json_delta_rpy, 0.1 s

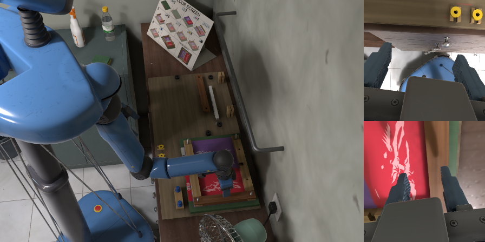R 368 -529 92, 9 -4 -99, -55 -84 -1, 48. L 320 -24 107, 40 -40 -82, -71 -70 -1, 94. Base. Camera -343 -991 1547, 45 45 -77, 71 -71 0

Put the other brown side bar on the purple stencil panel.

{"right": {"position": {"x": 13.0, "y": 18.5, "z": -2.2}, "rotation": {"roll": 0.0, "pitch": -1.1, "yaw": 4.7}}}
